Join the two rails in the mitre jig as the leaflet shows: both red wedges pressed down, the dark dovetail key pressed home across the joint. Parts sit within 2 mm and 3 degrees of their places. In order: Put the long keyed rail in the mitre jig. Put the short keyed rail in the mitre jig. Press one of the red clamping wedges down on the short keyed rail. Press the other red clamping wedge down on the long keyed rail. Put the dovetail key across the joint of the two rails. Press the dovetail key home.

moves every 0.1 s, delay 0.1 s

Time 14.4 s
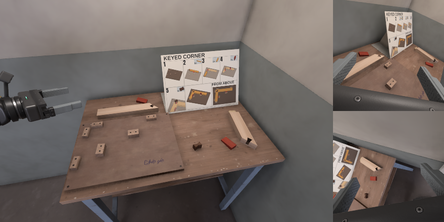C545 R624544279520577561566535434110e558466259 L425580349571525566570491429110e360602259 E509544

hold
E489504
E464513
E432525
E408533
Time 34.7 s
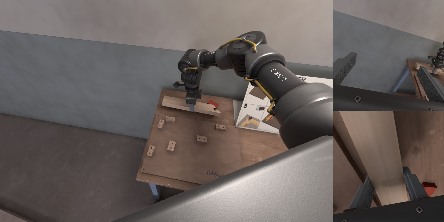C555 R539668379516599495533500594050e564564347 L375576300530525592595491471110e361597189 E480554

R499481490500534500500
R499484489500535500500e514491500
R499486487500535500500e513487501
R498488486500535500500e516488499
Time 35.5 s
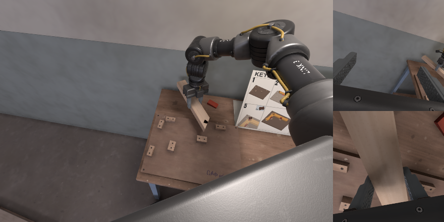C555 R538657368503599484598500517050e577558347 L375576300530525592595491471110e362597189 E480554

R498496484500535500500
R498498485500535500500
R497498485500535500500
R498499485500535500500
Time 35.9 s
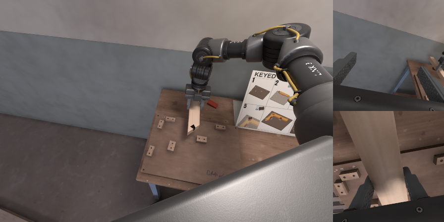C555 R537656362495599485594500467050e587561344 L375576300530525592595491471110e362598189 E480554

R498499486500535500500
R498500486500534501500
R498500485500534501500
R499501484500535500500e518506492
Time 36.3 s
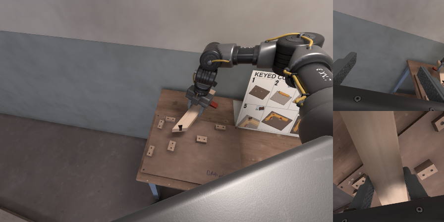C555 R536656356488599490567500426050e596565341 L375576300530525592595491471110e362598189 E480554

R499502485500535500500e515505493
R498504485499534500500
R499505484499534500500
R499508485500534500500
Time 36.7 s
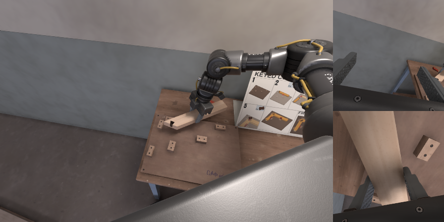C555 R535657351484599495529500404050e601568338 L375576300530525592595491471110e362597189 E480554

R499512486500532500500
R499515489500527500500
R500520492500520500500
R500526496
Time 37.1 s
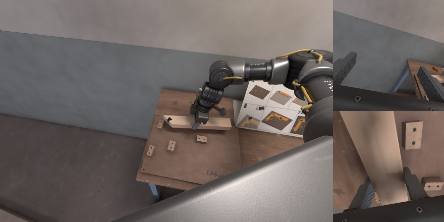C555 R535663346484599502486500401050e602574335 L375576300530525592595491471110e361597189 E480554

R500528498
R500523500
R501514500
R500505500
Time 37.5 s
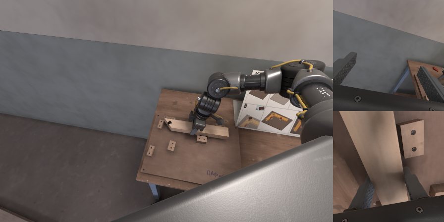C555 R535673345484599503482500402050e601580333 L375576300530525592595491471110e361597189 E480554

hold
hold
R500499500500501500500
hold
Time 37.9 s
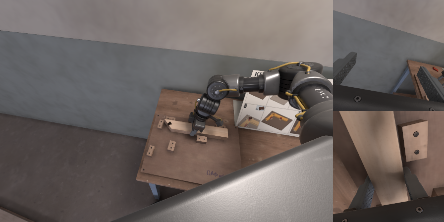C555 R535674345484599503481500402050e601580333 L375576300530525592595491471110e362597189 E480554

hold
R501500500
R501501501
R501502502
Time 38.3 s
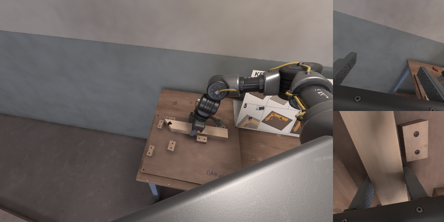C555 R535675345484599503481500402050e601580333 L375576300530525592595491471110e362597189 E480554

R501501503
R501501502
hold
hold
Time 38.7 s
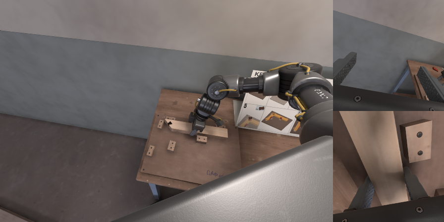C555 R535675346484599503481500402050e601581334 L375576300530525592595491471110e362597189 E480554

hold
R500501501501500500520
hold
hold
hold
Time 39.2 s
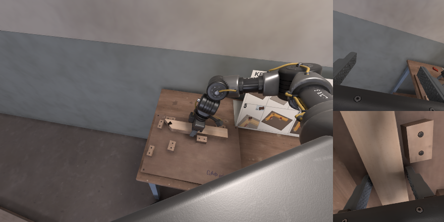C555 R535676346484599504481501402070e601581333 L375576300530525592595491471110e362597189 E480554

R501497499
R503483500
R508470501500502500500
R529469502500507499500
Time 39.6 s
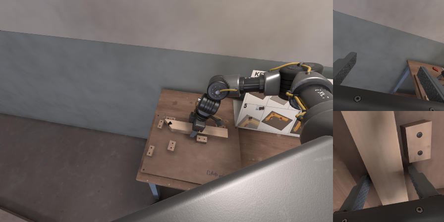C555 R537669346483599504480501402070e604577333 L375576300530525592595491471110e362597189 E480554

R551478503499512498500
R565487504500516498500
R569494503500519499500
R570499500500521499500
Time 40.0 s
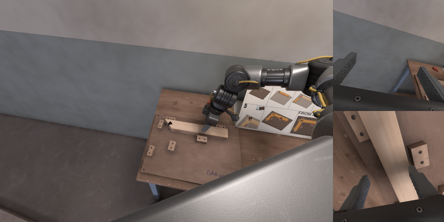C555 R557663347487599507463501407070e622570324 L375576300530525592595491471110e362597189 E480554

R568500496501522498500
R568500489501524498500
R566499483501525499500
R565499477502526499500
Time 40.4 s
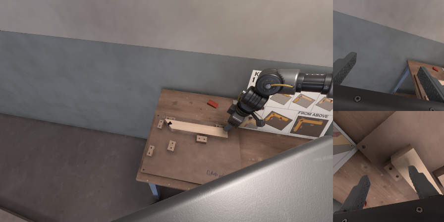C555 R588663344492599512432503427070e639563307 L375576300530525592595491471110e362597189 E480554

R563499472503526499500
R560500468503526500500
R559499465503526501500
R558499463504527501500
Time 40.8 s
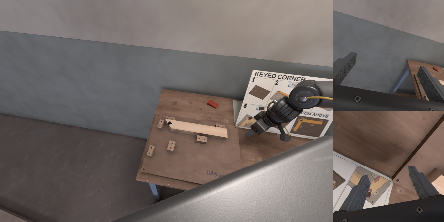C555 R610663333497599517412505453070e650551289 L375576300530525592595491471110e361597189 E480554

R556499462504526501500e514471461
R555500459504525501500e510472464
R553499457504524502500e507475467
R550499453504523502500e505477469
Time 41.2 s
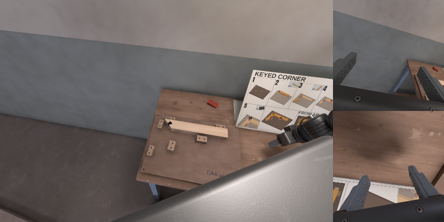C555 R634662317503597522401506489070e654539275 L375576300530525592595491471110e361597189 E480554

R547499452505522502500
R542500451505519502500
R538501453504516502500
R532504459503513501500
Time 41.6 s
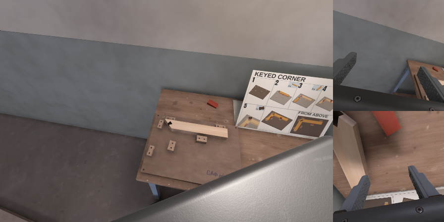C555 R652662297507596527402502519070e655533265 L375576300530525592595491471110e361597189 E480554

R527507466503511501500
R521512477502507501500
R515515487e500516515
R507511495e499511516
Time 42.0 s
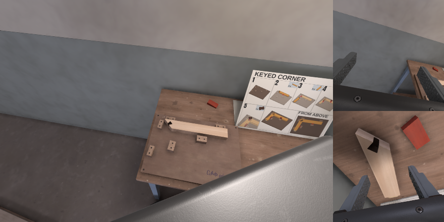C555 R663666285509595529405500531070e655538267 L375576300530525592595491471110e361597189 E480554

hold
hold
hold
R500500499
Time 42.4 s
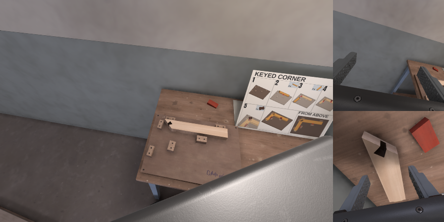C555 R664668284510595529405500531070e655539269 L375576300530525592595491471110e361597189 E480554

hold
hold
R502510504e499512512
R503519507e496522525
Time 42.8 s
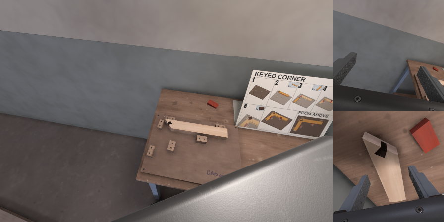C555 R664669284510595529405500531070e655541271 L375576300530525592595491471110e362597189 E480554

R503523509e494527529
R503522507e494525524
R502518506
R501513504
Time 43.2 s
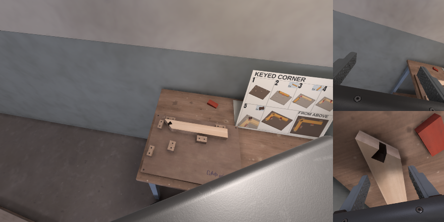C555 R665677287509595529405500531070e653551280 L375576300530525592595491471110e361597189 E480554

R500507502
R500502500500501500500
hold
hold
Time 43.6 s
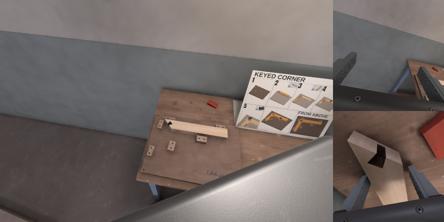C555 R666680288510595529405500532070e652553282 L375576300530525592595491471110e362598189 E480554

hold
R500500500500500500460
R500500500500500500460
R500500500500500500460
R500500500500500500460
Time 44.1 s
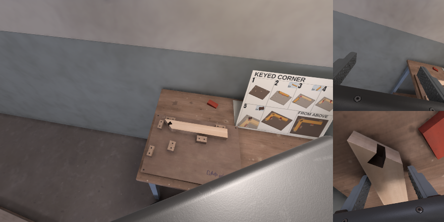C555 R665680288509595529405500532050e652553282 L375576300530525592595491471110e362598189 E480554

R500500500500500500460
R500500500500500500490
R500492499500500500490
R500478499500500500490e505474487 Le500501500
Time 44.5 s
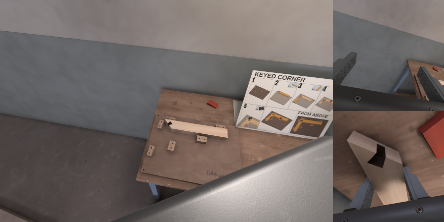C555 R665679287509595529405500532050e652552281 L375576300530525592595491471110e362598189 E480554

R495461501500498500500e505456480
R486447504500494500500e503444475
R470448510501487500500e499446477
R453462515501480500500e497462485
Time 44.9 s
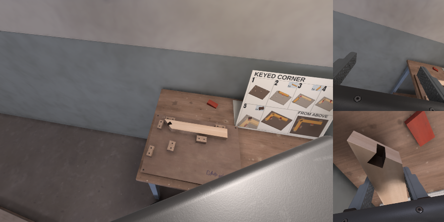C555 R657659290506595530402500520050e654532273 L375576300530525592595491471110e362597190 E480554

R440479520500474500500
R435491522500470500500
R433498521500467501500
R432500520500465501500
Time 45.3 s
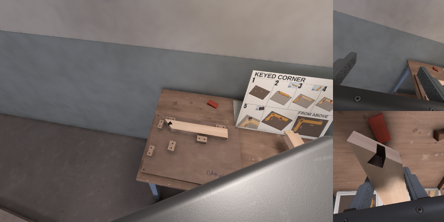C555 R630656298493596529403500476050e653528273 L375576300530525592595491471110e361598189 E480554

R433499519501464501500
R434499518501464501500
R437499518500464500500
R438499518500464500500
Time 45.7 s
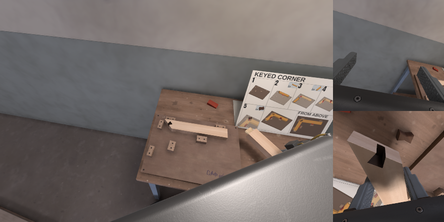C555 R607656305481595523423500436050e653535279 L375576300530525592595491471110e362598189 E480554

R440499517500464501500
R442500516500464501500
R442500515500464501500
R442499515501464500500
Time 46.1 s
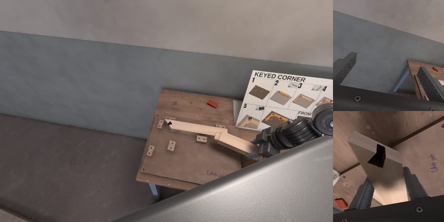C555 R580656312471595508472500404050e650551289 L375576300530525592595491471110e361598189 E480554

R443499516501464500500
R444499516500464500500e466547547
R443500516499464500500e456542553
R442499516500464500500e447533556
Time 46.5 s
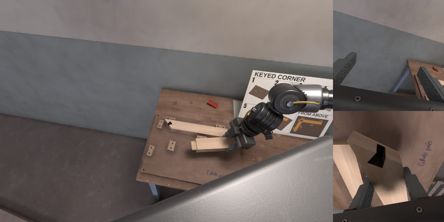C555 R559655318470595495517500402050e636570308 L375576300530525592595491471110e361597189 E480554

R440500516500464500500e439528555
R439499517500464500500e432518554
R438499517500465500500e426501554
R438499518500466500500e421488550
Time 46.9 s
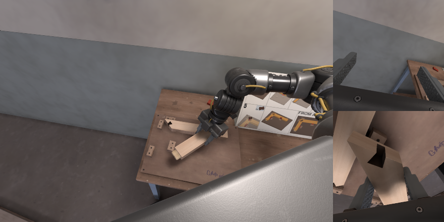C555 R534655325477595480564500423050e609577331 L375576300530525592595491471110e361597189 E480554

R437501519500468500500e417481543
R437503519500470501500e416484532
R444510517501474501500e421487521
R453519514501478501500e431497510
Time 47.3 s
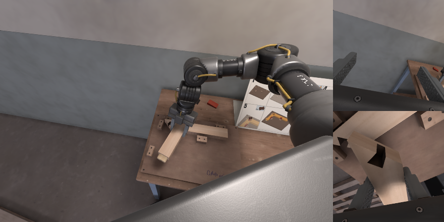C555 R507659333489595472592500462050e575571345 L375576300530525592595491471110e362597189 E480554

R467527511501485500500e446507502
R484532505500493500500e470516496
R496531501e489518494
R502525500e496515495
